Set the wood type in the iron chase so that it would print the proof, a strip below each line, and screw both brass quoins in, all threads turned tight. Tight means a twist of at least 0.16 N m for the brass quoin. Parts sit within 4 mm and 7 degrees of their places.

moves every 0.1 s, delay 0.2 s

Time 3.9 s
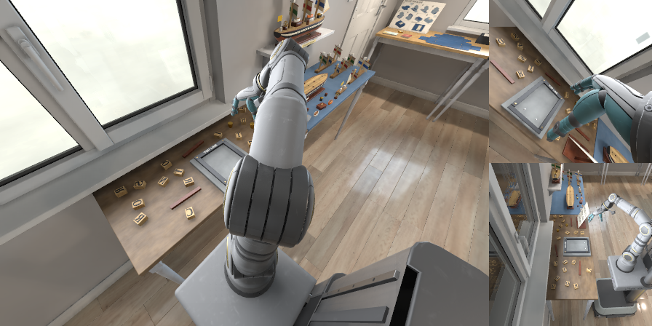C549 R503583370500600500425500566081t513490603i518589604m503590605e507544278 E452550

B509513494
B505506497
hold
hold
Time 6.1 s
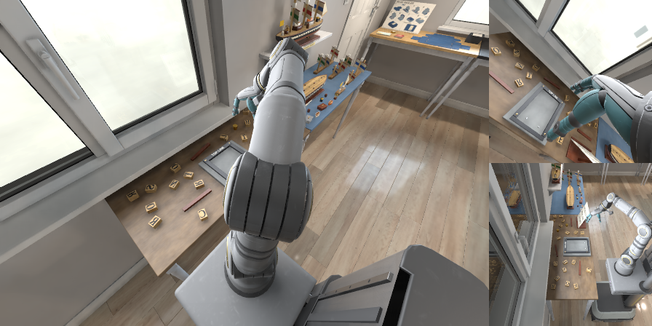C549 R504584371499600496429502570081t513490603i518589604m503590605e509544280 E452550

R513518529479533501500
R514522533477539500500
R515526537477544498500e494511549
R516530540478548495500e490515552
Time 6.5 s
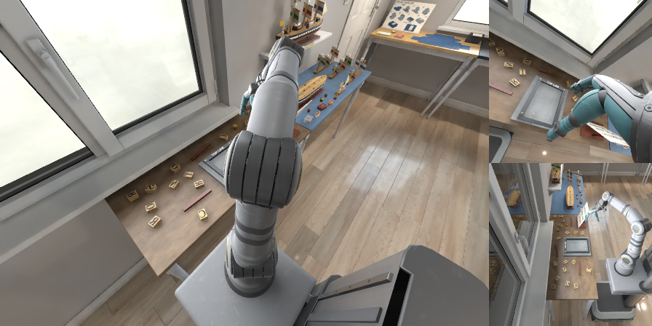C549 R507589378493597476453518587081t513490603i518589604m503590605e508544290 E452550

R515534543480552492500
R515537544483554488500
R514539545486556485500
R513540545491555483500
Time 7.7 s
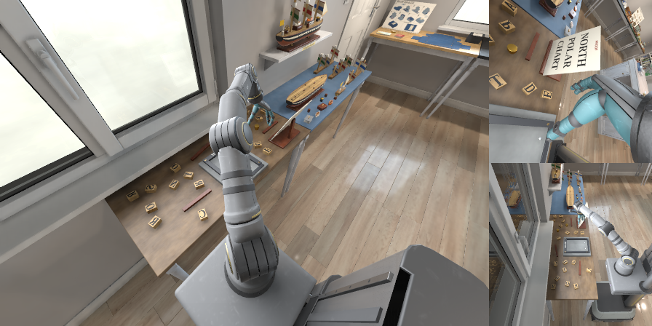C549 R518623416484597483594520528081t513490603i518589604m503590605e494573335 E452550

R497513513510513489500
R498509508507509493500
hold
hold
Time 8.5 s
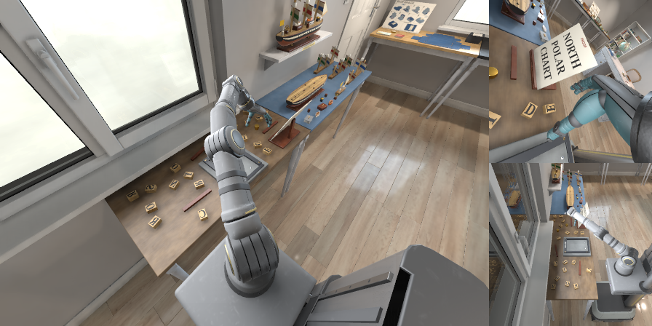C549 R518630423500600500600500505081t513490603i518589604m503590605e489584341 E452550

R497501498t500504501i500496501m500496500
R492502495500498500500t500510501i500490501m500490500
R482504490500494500500t500511501i500488501m500488500e485479484
R469508482500489500500t500513500i500488500m500488500
R454514473500484500500t500511500i500490500m500488500
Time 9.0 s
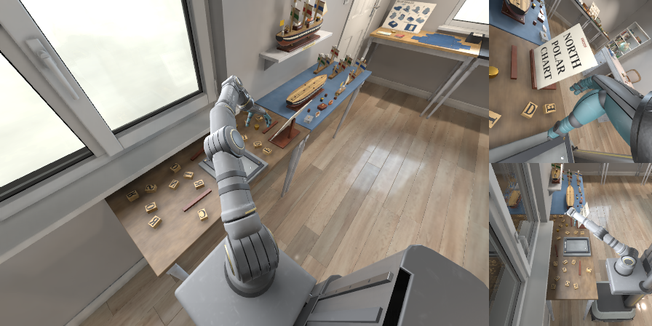C549 R517630423500600500600500506078t513494604i518584605m503585605e489583340 E452550

R441518465500479500500t500507500i500496500m500498500
R434520460500476500500t500502500i500500499m500499500
R430521457500475500500t500502500i500499500m500499500
R429522456499475500500t501515498i500491499m500493499
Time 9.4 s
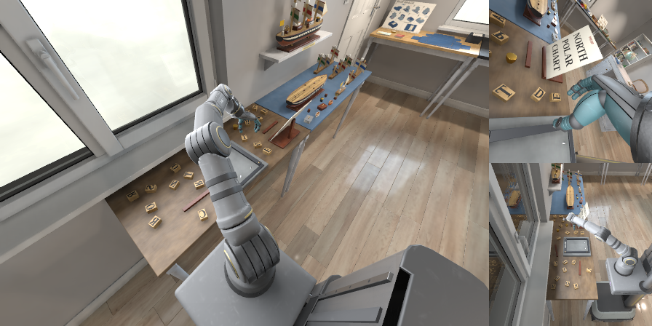C549 R504634416500600500598500521052t513507605i518571606m503572605e480573330 E452550

R429523456499475500500t500502500i500497500m500496500
R429523457499475500500
R429522457500475500500
R429522457500475500500
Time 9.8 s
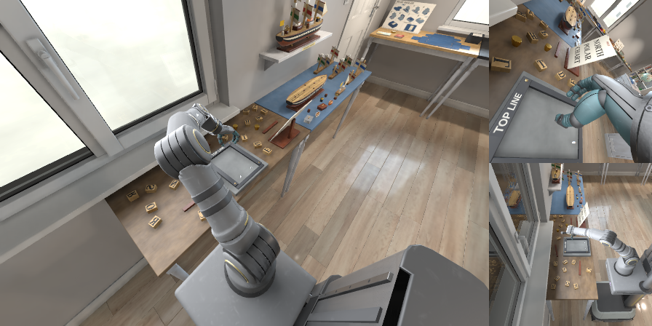C549 R481641402500600500587499549039t513516604i518566605m504569605e471564315 E452550

R429522457500475500500
R429522458499475500500t500499500
R429521458499475500500
R431521459499476501500
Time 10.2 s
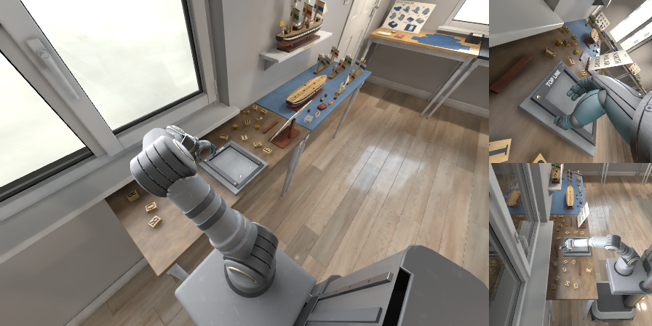C549 R457649388501600501570499571046t513510605i518569605m503569605e466562304 E452550

R436519462500477501500
R446517468500480501500
R460512476500485500500
R475508485500491500500
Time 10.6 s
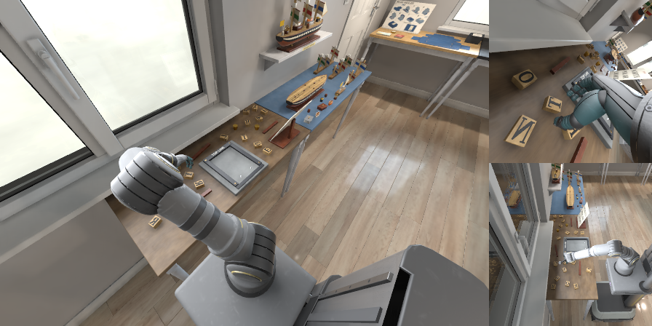C549 R434656374500600500547500588047t513510605i518569605m503569605e461564297 E452550

R488504492
hold
R499500500
hold
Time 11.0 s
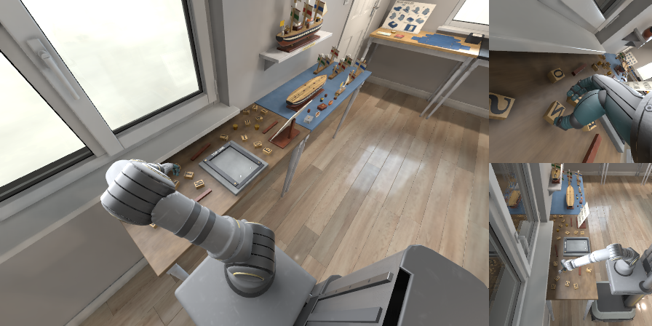C549 R424659367500600501535499594047t513510605i518569605m503569605e459566294 E452550

hold
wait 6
R502508501499499500500
R504517501
R504526501
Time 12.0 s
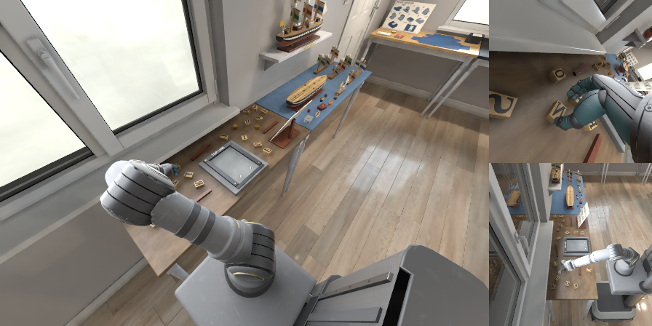C549 R423659367500600501535499594047t513510605i518569605m503569605e458566294 E452550

R502528500
R501521500
Rt500503500i500497500m500497500
Rt500505500i500495500m500495500
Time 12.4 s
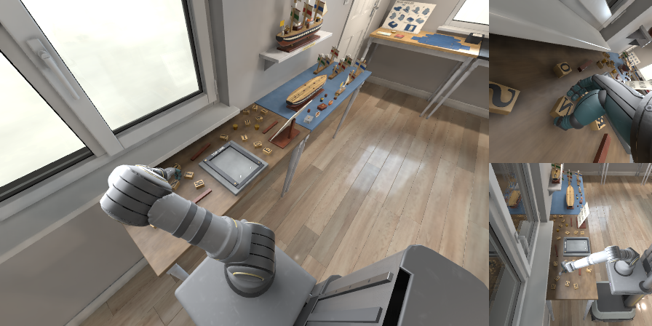C549 R424667367500600500534500594047t513510605i518569605m503569605e456569295 E452550

Ri500495500m500495500
Rt500505500i500495500m500495500
Rt500501500i500499500m500499500
Rt500509498i500495499m500497499
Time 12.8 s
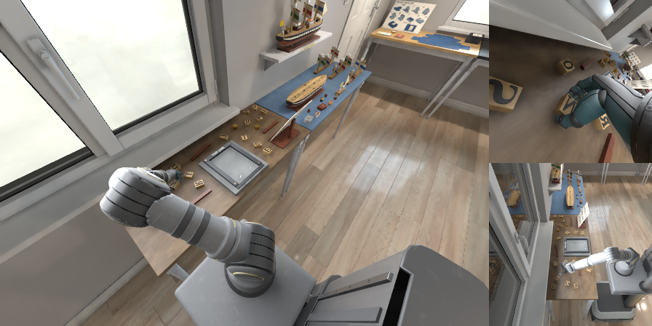C549 R424669367500600500534500594038t513514605i518564605m504564605e455571295 E452550

Rt501521495i500488497m500494498
Rt502528491i499482495m500490497
Rt502524493i499484496m500491497
Rt502523494m500490498
Rt502520495i500486497m500491498
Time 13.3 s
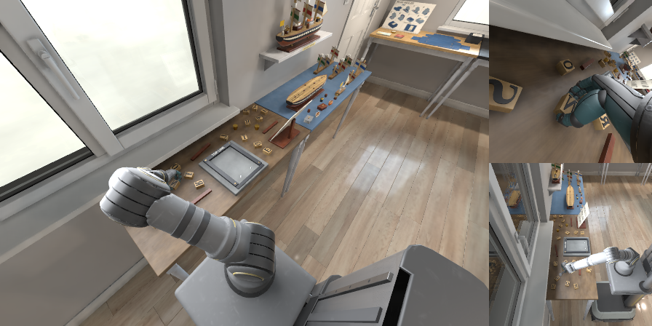C549 R424669367500600500534500594033t513517604i518562605m503563605e455571295 E452550

Rt502517496i500488498m500493499
R500498501t501514497i500491499m500495499
R500491501t501511498i500492499m501496499
R501481501500499500500t500508499i500494499
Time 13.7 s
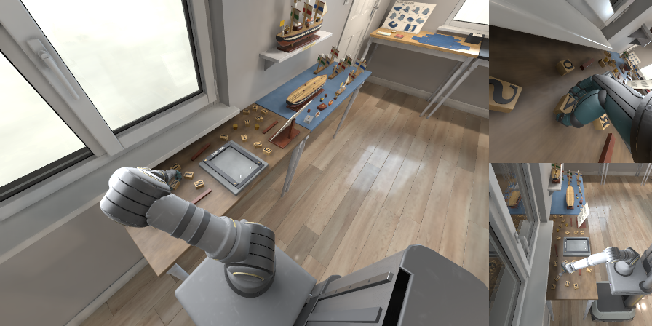C549 R424669367500600500534500594033t513517604i517562605m503562605e455571295 E452550

R506470504500497500500t500507499i500495499m500497499
R513464509500493500500t500507499
R525466518500487500500
R538472528500481500500t500510498i500495499
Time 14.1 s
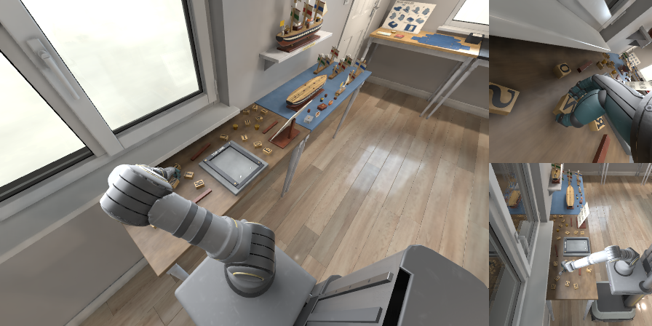C549 R425664368500600500533500594034t513515605i518562605m504562605e457568294 E452550

R550482537499474500500i500494499m500497499
R557491542499470500500t501511498m500496499
R556497541500470501500t501512498i500493499
R551500537500473501500t501513498i500492499
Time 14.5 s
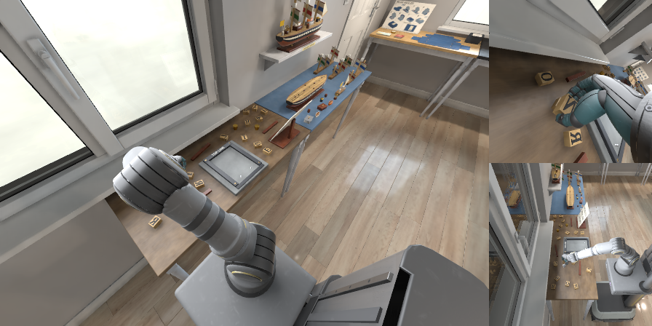C549 R435654375500600500515500599034t513516604i518562605m503563605e467559297 E452550

R546500533500476500500m501495499
R543500530500478500500
R541499529501479500500t501511498e560501534
R540499529501480500500t501510498i499493499m500496499e564506532
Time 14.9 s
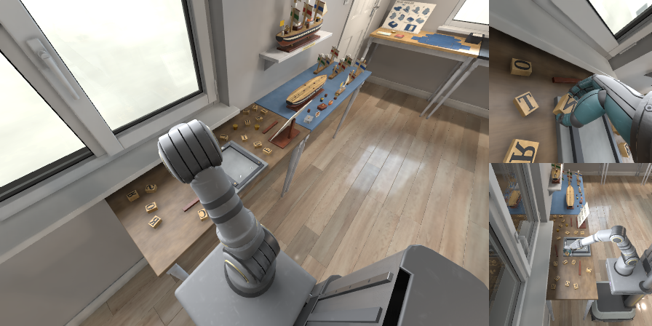C549 R452654387500600499483501598033t513516604i518562605m503563605e482555309 E452550

R540499530501479500500i499494499e570514531
R544499533500477501500t501509499e577522530
R547498535500475501500i500495499m500497499e581532527
R550497537500474501500e578541523
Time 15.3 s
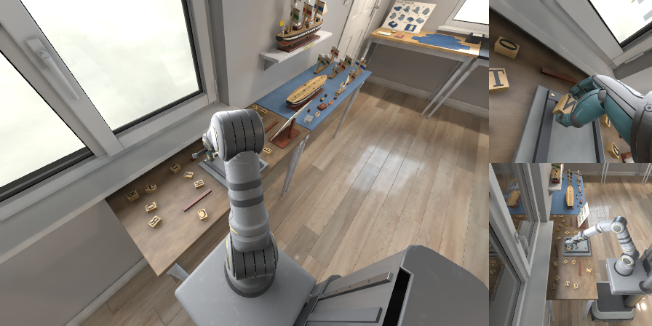C549 R465654397501600499460501592034t513516604i518562605m504562605e502556320 E452550

R549497536501474501500e568547519
R542497530501479501500e550542514
R531499521501485501500e531531510
R517500512501491501500
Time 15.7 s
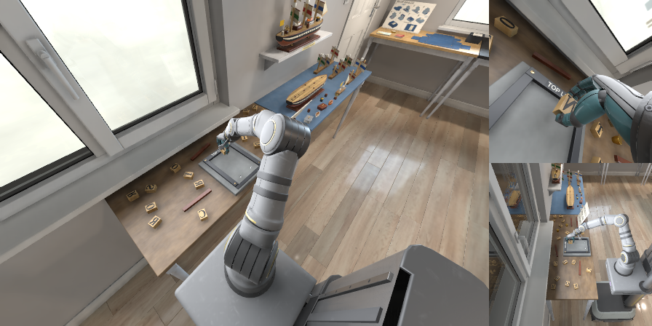C549 R480654408501600499436502576034t513516605i518562605m504562605e526568329 E452550

hold
R502500502
hold
hold
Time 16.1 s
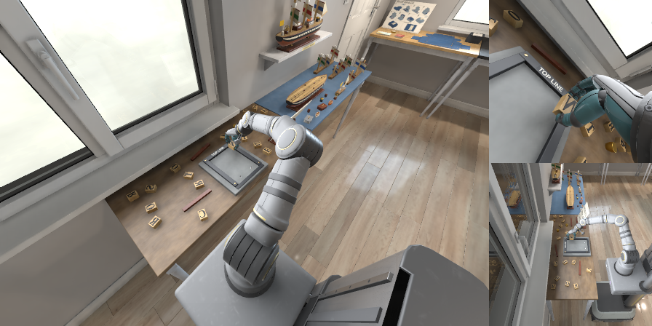C549 R488654414499600500425500567034t513516605i518562605m504562605e535576331 E452550

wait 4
R498500499
hold
hold
hold
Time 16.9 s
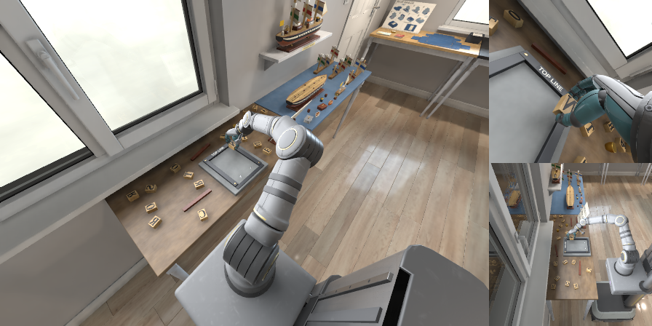C549 R488654414499600500425500567034t513516605i518562605m504562605e535576331 E452550

hold
R500512499499501500500
R501523498
R502528499
R502523501
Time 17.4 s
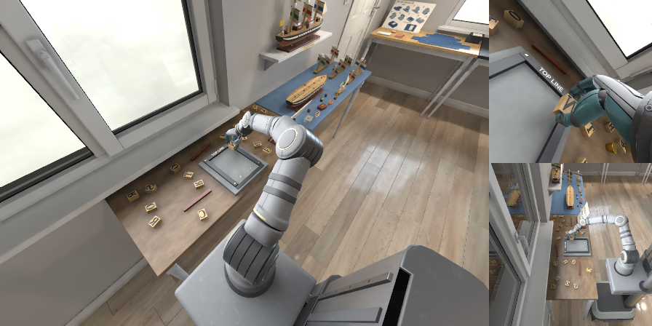C549 R488654414499600500425500567034t513516605i518562605m504562605e535576331 E452550

R502515502
R502509503t500507499i500496499m500498500
Rt500502500i500499500m500499500
Rt500499500i500501500m500501500
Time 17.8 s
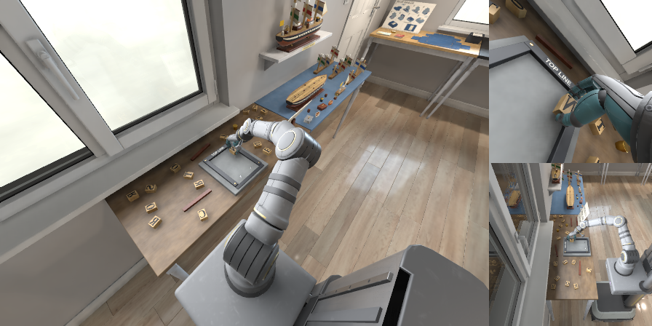C549 R488663413499600499426500567034t513516605i518562605m504562605e535580333 E452550

R500500501t500499500i500501500m500501500
Rt500498500i500502500m500502500
Rt500498500i500503500m500503500
Rt500497500
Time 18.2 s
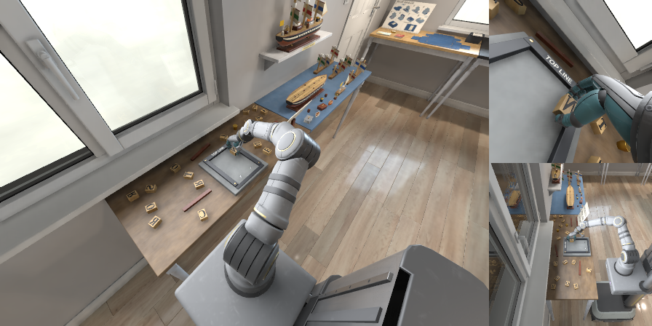C549 R489664414499600499426500567037t513514605i518563605m504564605e535581334 E452550

Rt500498500i500502500
hold
hold
R500487500
R498475499501501499500t500498500i500503500m500502500
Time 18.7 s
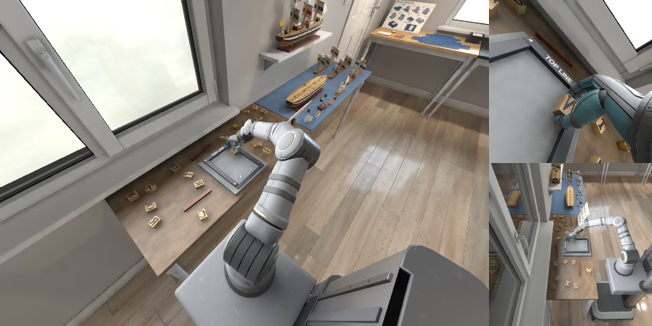C549 R489664414499600499426500567042t513512605i518566605m504567605e535581334 E452550

R493472497501504499500
R484479494500509499500m500502500
R467490489500519500500
R452496485500528500500
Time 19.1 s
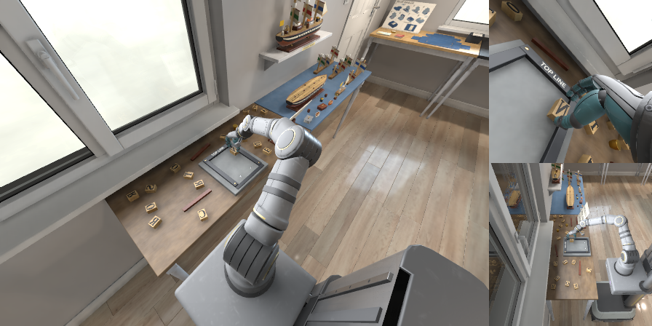C549 R488657414500600500428500569046t513510605i518569605m504568605e534577332 E452550

R445499482500532500500
R447498483500532500500e413467483
R450497484501531500500e413478478
R449496484501531500500e414489473
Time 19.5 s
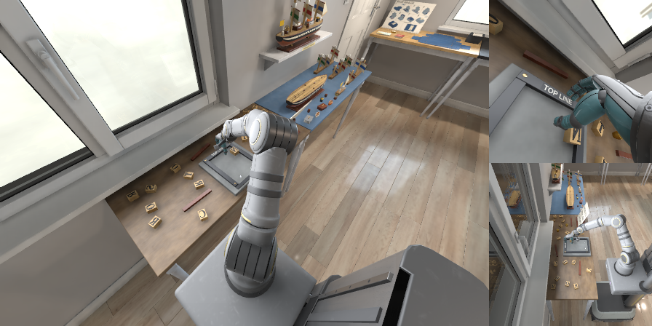C549 R473656409501600499451501587047t513510605i518569605m504569605e518565330 E452550

R447496484501531500500e417498470
R446496484501532500500e426506470
R442498482501535500500
R433500479501541499500
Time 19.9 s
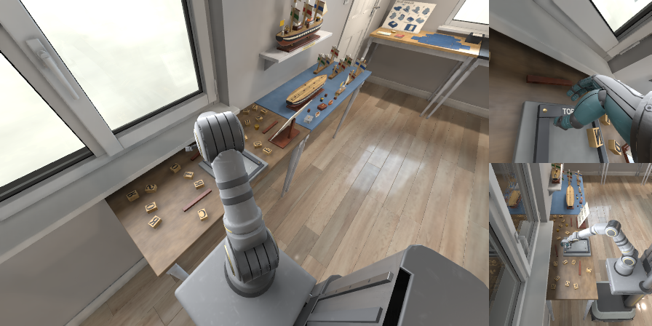C549 R457655403500600499483501599047t513510605i518569605m504569605e490560322 E452550

R426503477501544499500
R425507476501543499500
R436510478501537500500
R453510482500528500500
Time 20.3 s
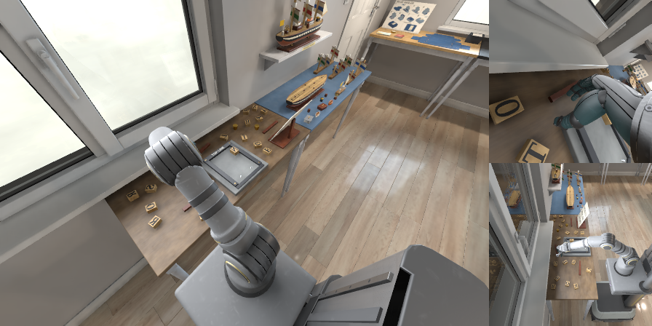C549 R436655397500600499529501596047t513510605i518569605m504569605e468566314 E452550

R471507488500518500500
R486504494
hold
hold
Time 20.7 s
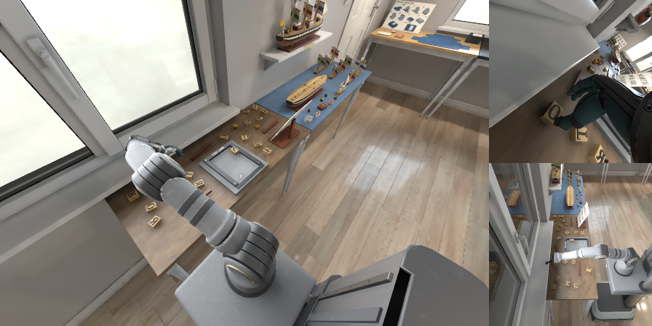C549 R420658391500600500557500582047t513510605i518569605m504569605e456581313 E452550

hold
hold
R500499500
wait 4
R502499501
hold
hold
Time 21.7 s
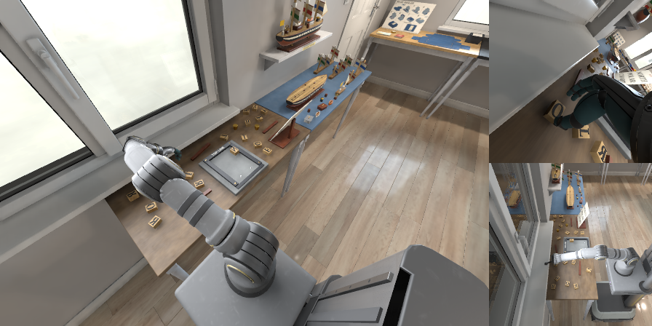C549 R419658391500600500558500582047t513510605i518569605m504569605e455583313 E452550

R501500501
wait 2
R500510500
R500519500500501500500
R500528500
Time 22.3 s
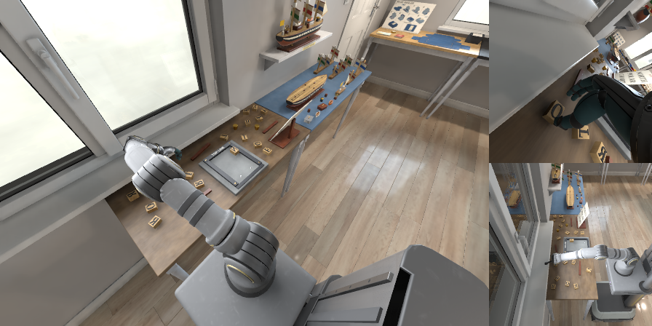C549 R420658391500600500558500582047t513510605i518569605m504569605e455583313 E452550

R500529501
R500521501
Rt500503500i500497500m500497500
R501503500t500505500i500495500m500495500
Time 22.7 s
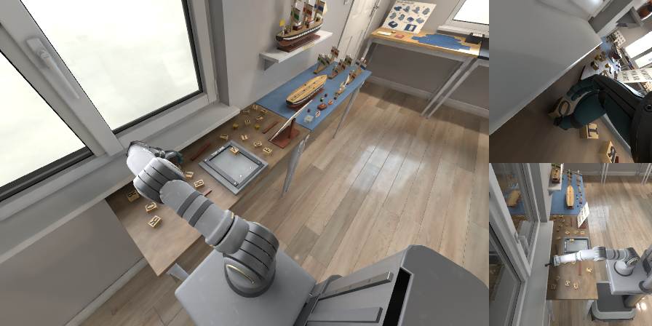C549 R420666391500600500558500581047t513510605i518569605m504569605e454587314 E452550

Rm500495500
Rt500505500i500495500m500495500
Rt500501500i500499500m500499500
Rt500509498i499494499m500497499
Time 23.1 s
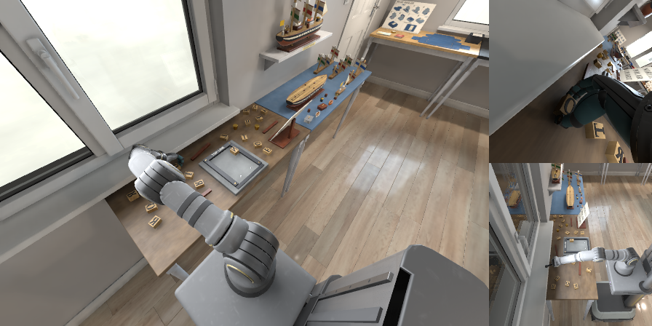C549 R420669391500600500558500581039t513513605i518565605m504565605e453588315 E452550

Rt501520495i499488497m500493498
Rt502526492i499483496m500491497
Rt502521495i500485497
Rt502520495m500491498
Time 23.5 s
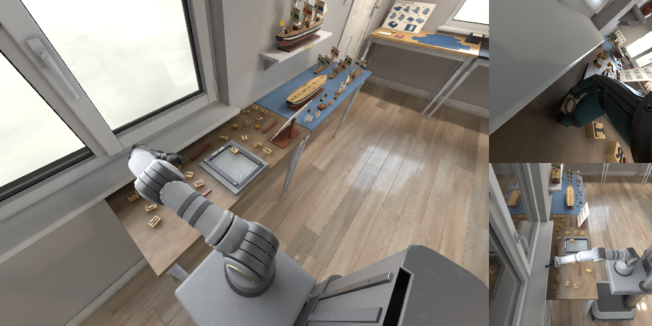C549 R420669391500600500558500581033t513517604i517563605m504563605e453588315 E452550

Rt501517496i500488497m500492498
Rt501515497i500490498m500494499
R500498500t501511498i500492499m500495499
R500491500t501509498i500494499m500496499
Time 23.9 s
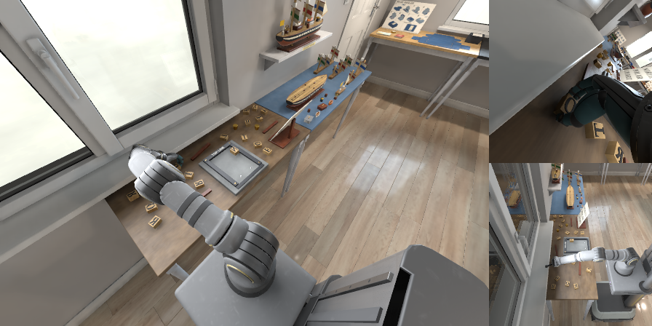C549 R420669391500600500558500581033t513517604i518562605m503562605e453588315 E452550

R501481501500499500500t500508498i499495499m500497499
R507471502500496500500t500507499
R515464504500491500500t500509499
R530465508500481500500t501512498i500493499m500496499
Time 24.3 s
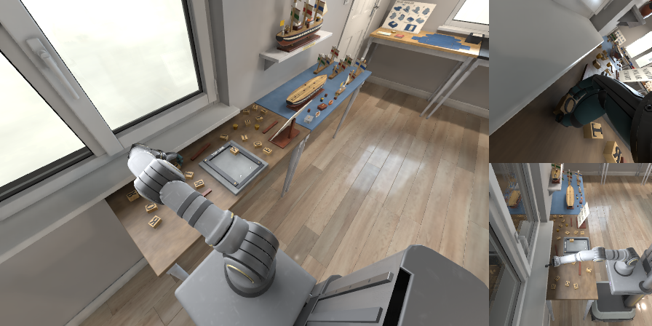C549 R420666391500600500558500581034t513516604i518562605m503562605e454587314 E452550

R545471513500471500500t501514498i500492499m500495499
R560482516500461500500
R569491517500456500500
R567498515499457500500t500511498i500493499m500496499
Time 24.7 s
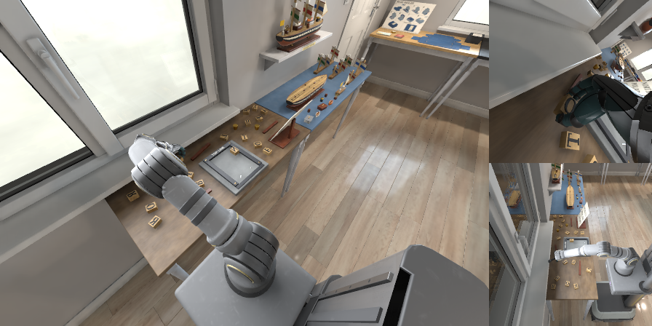C549 R427656394500600500543500590033t513516604i517562605m503562605e460574312 E452550

R561500514500461500500t500510498i500494499
R554500513500464500500t500508499i500495499m500497499
R550500513500467500500t500507499
R547499513500469500500i500496499e579498526
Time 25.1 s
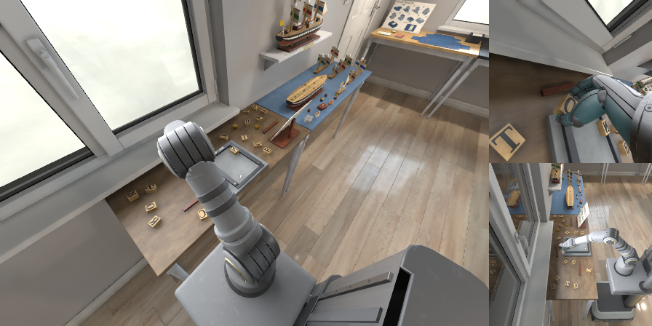C549 R449654399500600499496501600033t513516605i518562605m503562605e478560315 E452550

R545498513500471500500e581507523
R545499513500470501500t500509498i500495499e586517520
R550499514500467501500t500510498i500494499
R550497515500468502500t500511498m500496499
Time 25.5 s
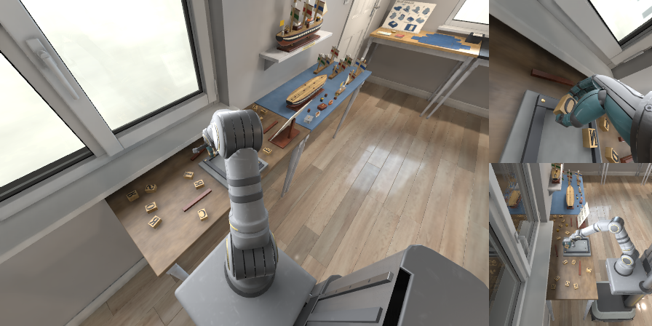C549 R464654403501600499461501592034t512515605i518562605m503562605e502559324 E452550

R542495513501474502500t501512498i500493499
R529496509501483501500i500492499m500495499
hold
R505500502500496500500
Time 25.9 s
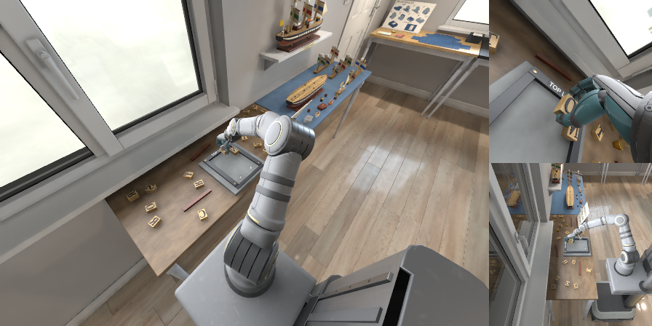C549 R479654407500600499432501573034t512516604i518562605m503562605e529569328 E452550

hold
R500500500t501511498i500494498m500496499
Rt501510499i500494499
Ri500495499
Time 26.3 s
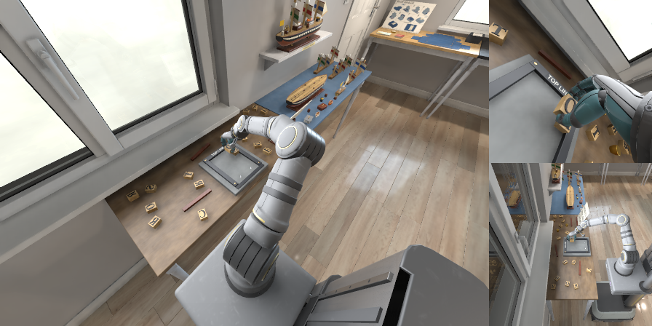C549 R483654408500600500426500567033t512516604i518562605m503562605e534572329 E452550

Rt501511498i500494499
Rt501510498
hold
Ri499495499m501497499
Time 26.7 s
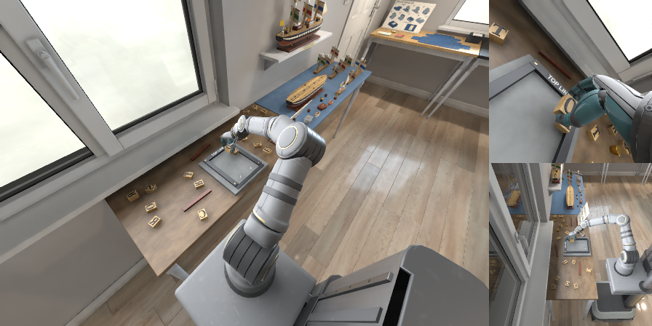C549 R483654408500600500426500567034t512516605i518562605m503562605e534572329 E452550

Ri499494499
Rt500511498m500496499
Ri500493499
R499500500t500512498
Rt501512498
hold
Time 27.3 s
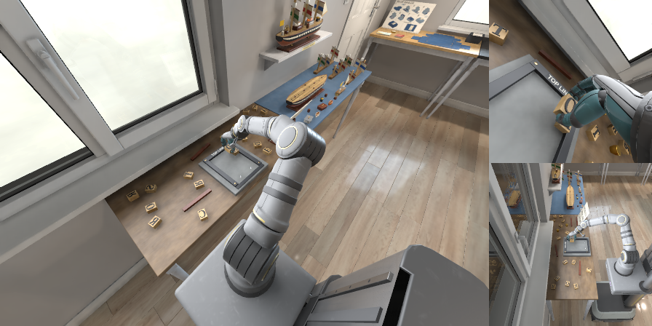C549 R483654408500600500426500567034t512516604i517562605m503562605e534572329 E452550

R499500500t501511498
hold
R499500500
hold
R499501500
R499511500
R500523500500500501500
